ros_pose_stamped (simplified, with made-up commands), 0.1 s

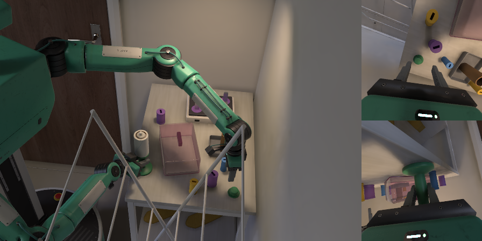R 418 287 54, 12 87 -48, -99 14 0, 29. L 754 362 127, 0 0 -100, -57 82 0, 56. Base. Camera 1033 -545 1334, -33 61 -72, 86 51 3
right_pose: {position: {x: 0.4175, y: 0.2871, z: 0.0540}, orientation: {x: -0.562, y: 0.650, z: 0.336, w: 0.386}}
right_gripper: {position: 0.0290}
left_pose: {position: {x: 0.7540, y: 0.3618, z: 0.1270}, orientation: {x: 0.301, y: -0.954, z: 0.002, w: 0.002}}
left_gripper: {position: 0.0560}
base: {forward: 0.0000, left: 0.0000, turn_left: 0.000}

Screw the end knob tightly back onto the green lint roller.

right_pose: {position: {x: 0.4172, y: 0.2870, z: 0.0542}, orientation: {x: -0.562, y: 0.650, z: 0.336, w: 0.386}}
right_gripper: {position: 0.0009}
left_pose: {position: {x: 0.7771, y: 0.3671, z: 0.0826}, orientation: {x: 0.301, y: -0.954, z: 0.000, w: -0.003}}
base: {forward: 0.0001, left: -0.0001, turn_left: 0.000}
